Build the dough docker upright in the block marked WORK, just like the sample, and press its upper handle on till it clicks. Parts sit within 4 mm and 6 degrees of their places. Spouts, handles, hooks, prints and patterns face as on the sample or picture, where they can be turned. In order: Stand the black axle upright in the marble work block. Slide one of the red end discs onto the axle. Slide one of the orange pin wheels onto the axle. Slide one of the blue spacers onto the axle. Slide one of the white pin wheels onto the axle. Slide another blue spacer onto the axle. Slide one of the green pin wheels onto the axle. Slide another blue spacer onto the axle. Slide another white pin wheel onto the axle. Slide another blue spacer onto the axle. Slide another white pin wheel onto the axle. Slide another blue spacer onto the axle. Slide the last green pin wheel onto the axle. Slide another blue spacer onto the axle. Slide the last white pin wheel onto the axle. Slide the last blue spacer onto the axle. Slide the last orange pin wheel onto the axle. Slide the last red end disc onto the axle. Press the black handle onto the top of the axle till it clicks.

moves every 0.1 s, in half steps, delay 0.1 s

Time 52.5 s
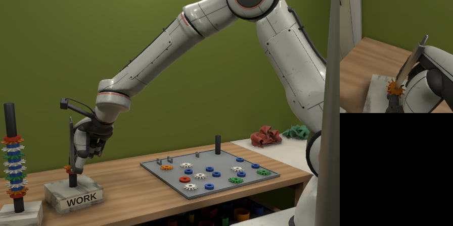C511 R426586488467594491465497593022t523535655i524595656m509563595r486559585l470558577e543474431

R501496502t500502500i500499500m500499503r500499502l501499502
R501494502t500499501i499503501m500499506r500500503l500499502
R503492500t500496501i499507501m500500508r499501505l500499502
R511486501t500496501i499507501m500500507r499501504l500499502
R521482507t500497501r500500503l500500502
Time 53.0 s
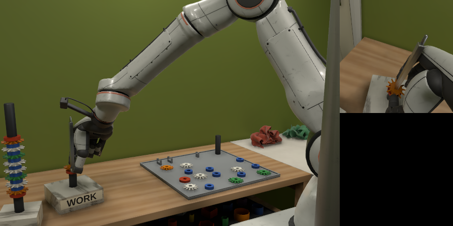C511 R426586489467594491465497593023t523535655i524596657m509562600r486559588l469557579e544474431

R536480513r500499502l501500502
R548484518l501500502
R560488531r500499501l501500502
R569492542500502500500r500499501l500500502
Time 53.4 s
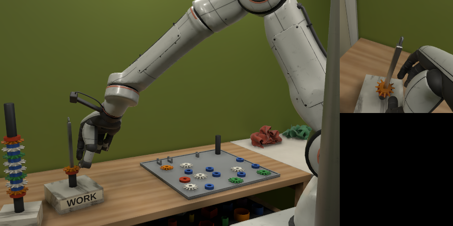C511 R433582491467594491465497593030t523531656i523602658m509562606r486559592l470556582e549471430

R575494553500504500500r500499501l500500502
R578494560499504498500r500499501l501499502
R581496566499504498500
R582498568500504500500
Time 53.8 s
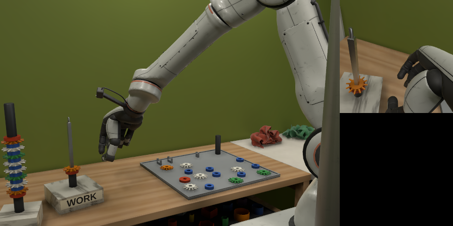C511 R448581503467594491466497594030t523531656i523602658m509562606r486557593l469556584e558468431

R581498566500506500500
R582498565499506498500
R581496564499506498500
R580498562499506498500
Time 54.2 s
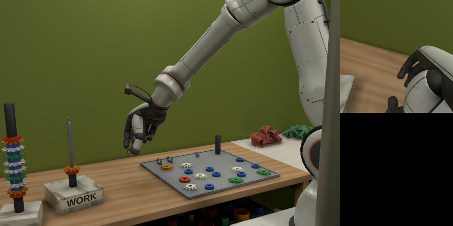C511 R464581516466594492470497595030t523531656i523602658m509562606r486557594l470555585e564467433

R577500559500504500500
R579502558500504500500
R584504558500504500500
R589506557499504498500
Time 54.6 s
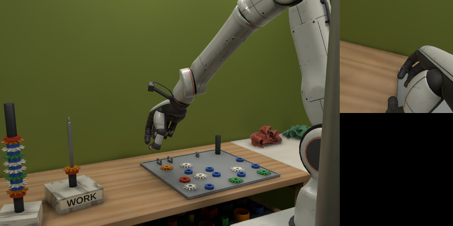C511 R480581529466594492473498596030t523531656i523602658m509562606r486557594l470555585e568466435

R590508556500504497500
R592508552502504499500
R592510549
R593512546
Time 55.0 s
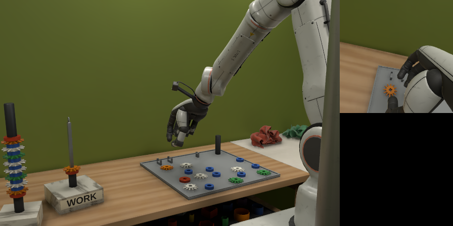C511 R502583543466594492477499597030t523531656i523602658m509562606r486557594l470555585e572467440

R593514544
R593516541
R595516542
R595516540
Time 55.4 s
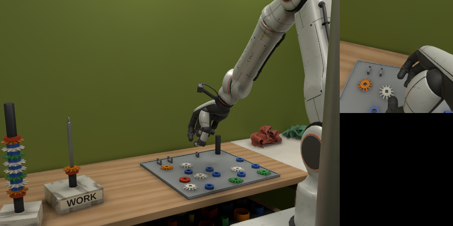C511 R523586554466594493477499597030t523531656i523602658m509562606r486557594l470555585e576468445

R595518537
R595520537
R593524534
R593526534
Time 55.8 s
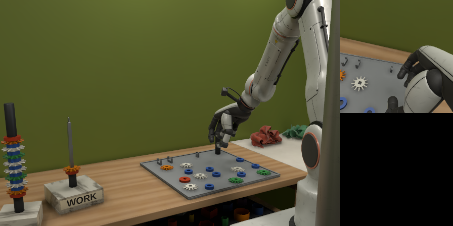C511 R544591562466594493476499597030t523531656i523602658m509562606r486557594l470555585e582471453

R585528530
R574532526
R555536518
R539538510
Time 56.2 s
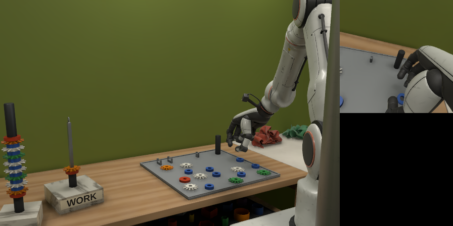C511 R563597570466594493476499597030t523531656i523602658m509562606r486557594l470555585e589477462

R521534504
R508528501
R502514499
hold
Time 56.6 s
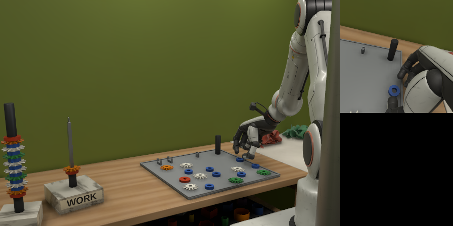C511 R568605571466594493476499597030t523531656i523602658m509562606r486557594l470555585e592481467

R500498497
hold
R499498498500502500500
hold
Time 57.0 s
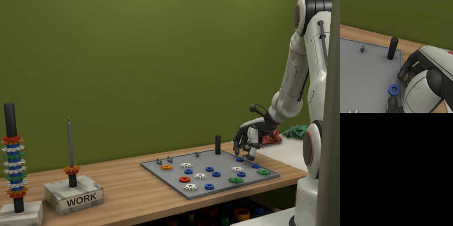C511 R568606572467594493477499597030t523531656i523602658m509562606r486557594l470555585e592481467

R499502498t501505498i501495498
R498510497
R498516497
R499514498t500502500i500495501
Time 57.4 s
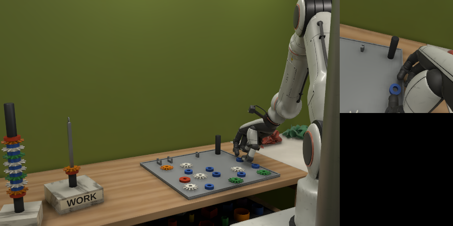C511 R568608571466594493478499597023t524535655i524598656m509562606r486557594l470555585e591481468

R499510498t500505500i500496501
R499504498i500495500
Ri501494500
R500500497t501502500
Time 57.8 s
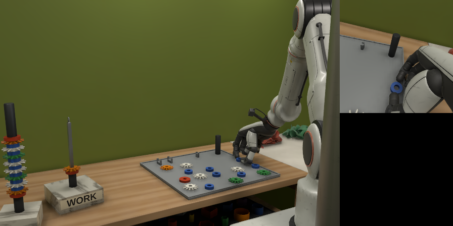C511 R568610572466594493478499597016t524540655i524593657m509562606r486557594l470555585e591482469

Rt501502500i501495500
Rt500503500i500495500
Rt500499500i500499500
Rt500501499i500498499m500500498r500500498l500501498
Rt500504498i501496497m500499495r500500496l501500496
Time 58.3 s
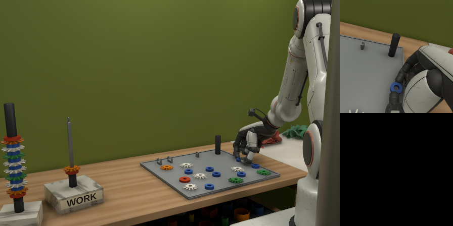C511 R568610572466594493478499597012t525541655i525587657m509562606r486557594l470555585e591482469

Rt500505498i501495497r500500496l501501496
R499494498t500506499m500500495r500500496l501501496
R499486498t500503500i500497500m500500495r500500496l501501496
R502474499m500500495r500501496l500501497
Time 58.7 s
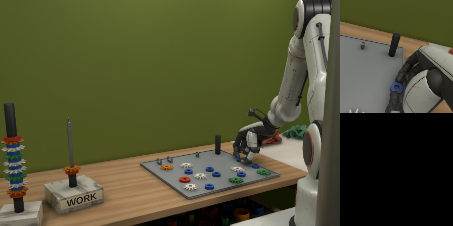C511 R568610571466594493478499597011t524542654i525587656m509561600r486557589l470556580e591482469

R502462499m500501496r500501497l500501497
R502460499r500502498
R500470497
R499482498
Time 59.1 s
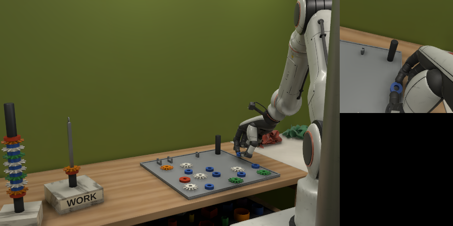C511 R568603571467594493478499597012t524542655i525587657m509562595r486558585l470558576e591479466

R499492498
hold
hold
hold
hold
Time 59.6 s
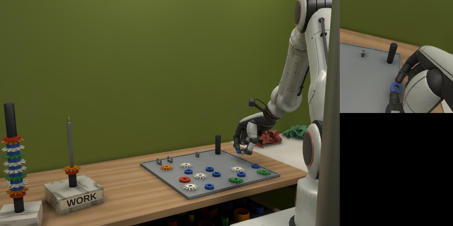C511 R568601571467594493478499597012t524542655i525587657m509562594r486559584l470558576e591479464

R498500497
hold
hold
hold
R484494490500498500500i500498499m500500501l500500501
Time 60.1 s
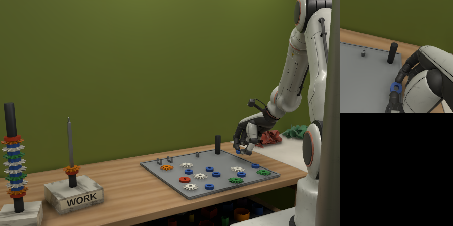C511 R567601571467594493478499597012t524542655i525587657m509562594r486559584l470558576e591479465

R467490480r499500501
R449490471500496500500m500500502
R439494464499494498500r500500501l501500501
R427496459500492500500
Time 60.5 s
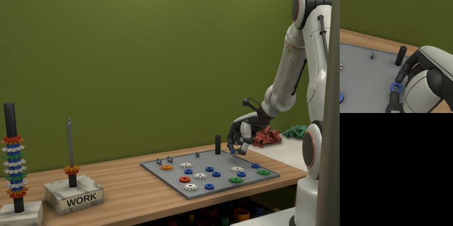C511 R559600567467594492475499597012t524542655i525587657m509562596r486559585l469558577e588477462

R420496456500490500500
R418498455500490500500
R418498455500488500500
R417498453498488501500
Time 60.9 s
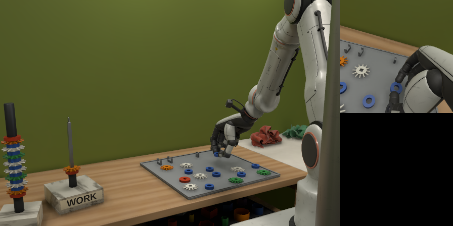C511 R541600558468594490469499595012t524542655i525587657m509562596r486559586l470558577e582474457

R417496453498488501500i501497499m500500499r500500499l500500499
R417498453498486501500m500500498r500500498
R418498455498484501500
R420498456498486501500i500497499
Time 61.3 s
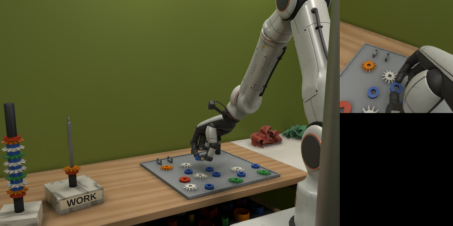C511 R523600547470594486459500591012t524542655i525587657m509562595r486559585l469558577e576472453

R417496456498486501500
R418496455498484501500
R418494455501484502500
R418492455500486503500
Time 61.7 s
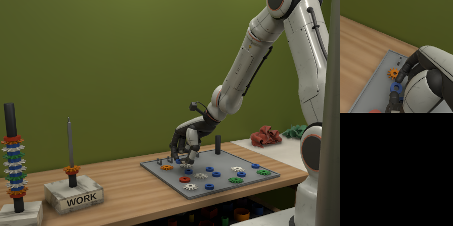C511 R507600539471594482450501587012t524542655i525587657m509562595r486559584l469558576e571472451

R418488455498484501500i500498499
R420482456498484501500m500500501
R418478458498484501500
R421472458498484501500r500500501l501500501
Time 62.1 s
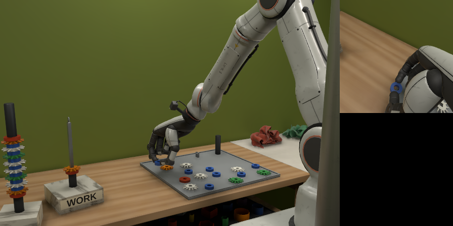C511 R486597528474594478439501579012t524542655i525587657m509562595r486559584l469558576e565472449

R424466458500484503500m500500501
R427458459500486503500
R428452460498486501500
R430446463498484501500
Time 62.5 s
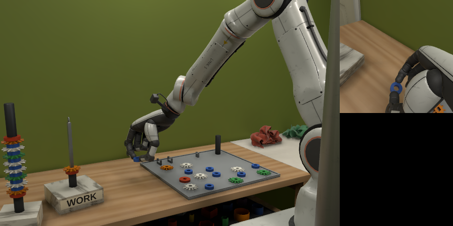C511 R469590519477594475430502572012t524542655i525587657m509562596r486559585l470557577e561472446

R434442465500486500500i501497499m500500499
R437436466498486501500r499500499l500500499
R440432466498486501500
R445430469500488503500i500497499
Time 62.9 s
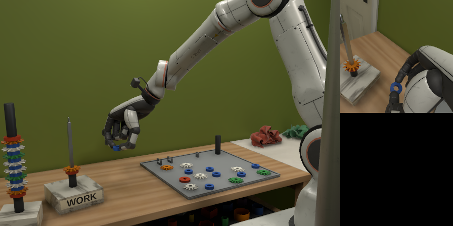C511 R454577511480594472423503564012t524542655i525587657m509562595r486559585l469557577e558471443

R447428468500488503500
R450426468498488501500i500498499l501500500
R448426470498490501500
R451428470498490501500
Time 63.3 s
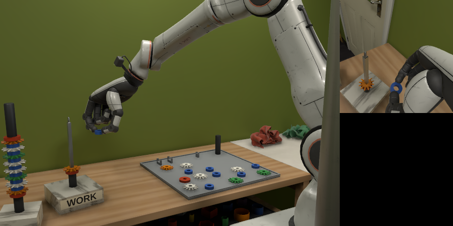C511 R443563505482594471418502557012t524542655i525587657m509562595r486559584l469558576e555471441

R454430468498490501500i501497499
R459440471498494501500
R466452473498496501500i500498499
R476470476m500500501l501500501
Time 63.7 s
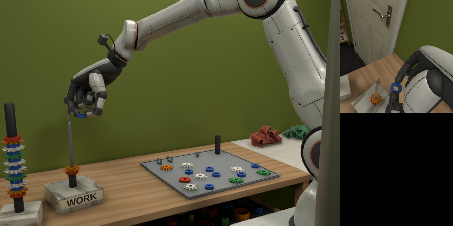C511 R432548497485594469414503552012t524542655i525587657m509562595r486559584l469558576e552472440

R483484478500498503500r500500501
R492494486
hold
hold
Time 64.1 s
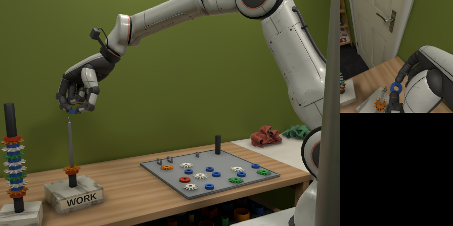C511 R428545494484594469414502550012t524542655i525587657m509562596r486559585l470557577e551473439

hold
hold
hold
R506496501
hold
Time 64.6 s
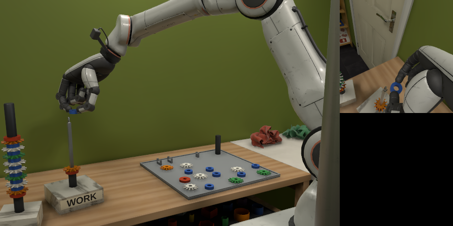C511 R428545494484594468414502550012t524542655i525587657m509562596r486559586l470557577e551473439

hold
hold
R497498490
R492498481
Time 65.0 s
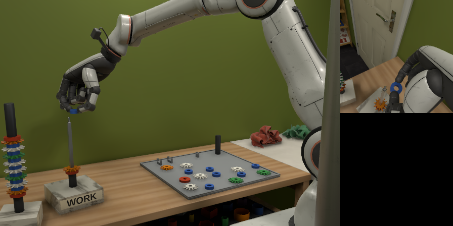C511 R428545494484594468414502550012t524542655i525587657m509562596r486559586l470557577e551472439

R490498475
R491498476503500500500
R494500482
R499502488
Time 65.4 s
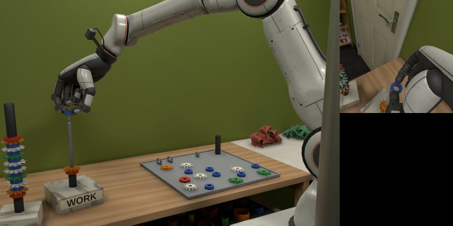C511 R426545489484594469414502550012t524542655i525587657m509562596r486559586l470557577e551472437

R502508496
R503510498
R503512498
R504512499
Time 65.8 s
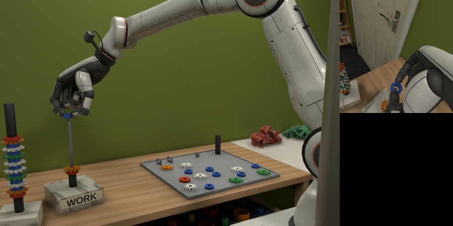C511 R425547488484594469414502550012t524542655i525587657m509562596r486559586l470557577e550472437

R503514500
R500514500
R500512500
R502512499
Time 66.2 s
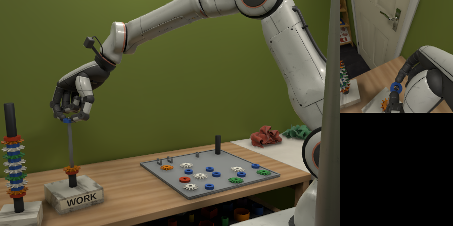C511 R425550488484594469414502550012t524542655i525587657m509562596r486559586l470557577e550472437

R503518500
R503526500
R503536500
R504548499
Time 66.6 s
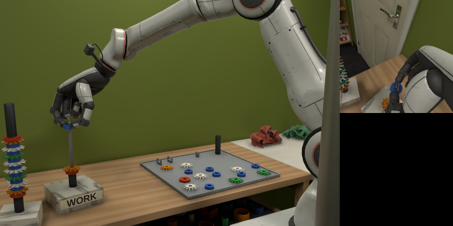C511 R425555488484594469414502550012t524542655i525587657m509562596r486559586l470557577e549473438

R503562498
R503570498
R503572498
R504566499
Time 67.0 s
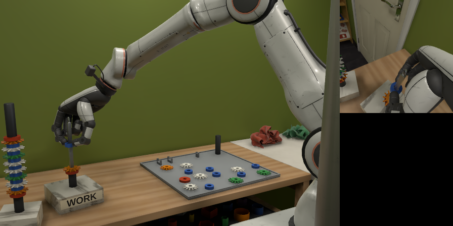C511 R425571488484594469414502550012t524542655i525587657m509562596r486559586l470557577e546475440

R503556500
R503544500
R504532499t501503498i501497499m500500499r500500499
R503520498l500500499
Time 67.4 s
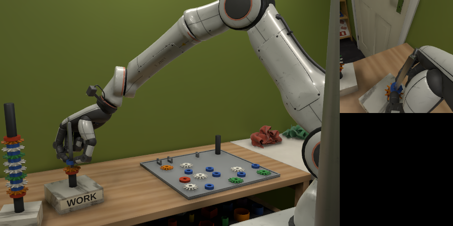C511 R425583488484594469414502550012t524542655i525587657m509562596r486559586l470557577e542478442

Rt501502499i500498499
R502500499m500500501l501500500
Rr500500501
Rl501500501
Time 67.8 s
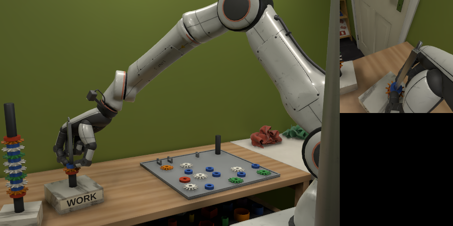C511 R425585488484594469414502550012t525542654i525587657m509562596r486559585l470557577e542478443

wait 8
R503496500t500501500i500499500
R503494500t500499500i500501500
R503492500
R508486507t500498500i500502500
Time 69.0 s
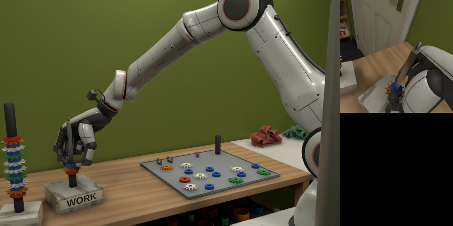C511 R425584488484594469414502550013t525541654i525588657m509562596r486559586l470557578e542478443

R512482516t500497500i500503500
R521480529t499495500i499506500m500500501r500500501l500500501
R530484538t498491502i498511499m500500505r500500503l500499502
R548490541500502500500t498492504i498511502m500500507r500498504l500499502
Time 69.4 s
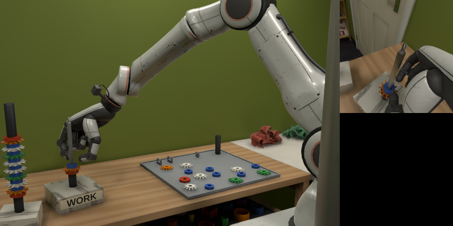C511 R428581493484594469414502550020t524536654i524593657m509562597r486559586l469557578e543478443

R565498540500506500500t499495502m499500506r500498505l500500502
R586506531502510499500m499500504r500499504l500500502
R597510520502512499500r500500503l501500502
R604514509503514498500m500500501l501500502
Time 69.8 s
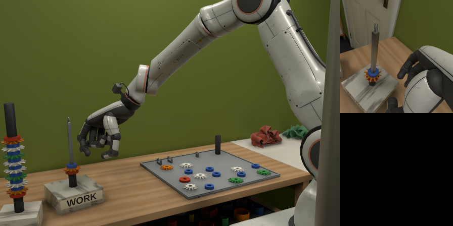C511 R441581501483594471416501554031t523530657i523603659m509562604r486557592l469557581e550475444

R605516507503516498500r500500501l501500502
R606518502505518496500
R606518502503518495500l500499502
R605518501503518495500
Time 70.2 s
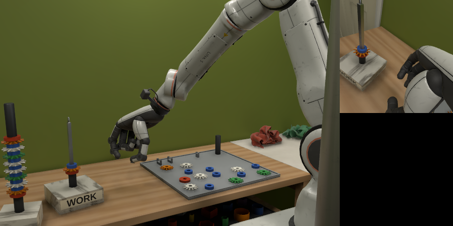C511 R466585503479595476425500566031t523530657i523603659m509562605r486557593l470556583e562468437

R605520501502518496500
R607520500502518496500
R606522502503516495500
R604526502503516495500
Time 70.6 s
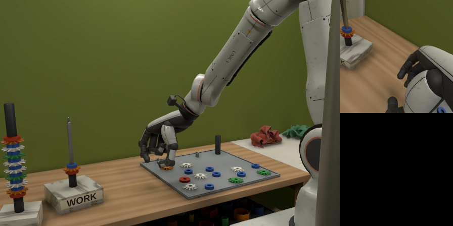C511 R488589504478596481435500576031t523530657i523603659m509562605r486557594l469556585e572464430

R600530500502514496500
R591538502502512496500
R575546502502510496500
R551554500
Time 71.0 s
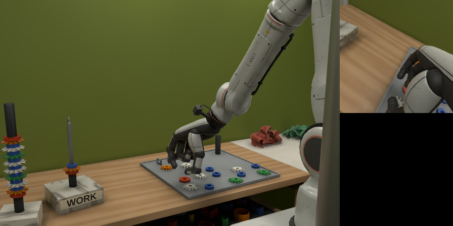C511 R509596505477596486443499582031t523530657i523603659m509562605r486557593l469556585e578463425

R527554499500502497500
R512546499
R504532499
R503514500
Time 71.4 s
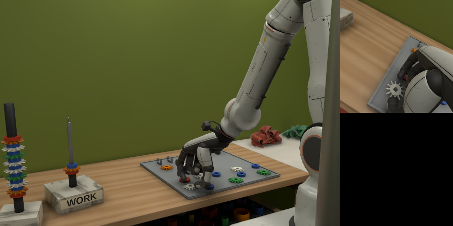C511 R514607505478596486445500583031t523530657i523603659m509562605r486557594l469556585e576464432

hold
R502500499
hold
hold
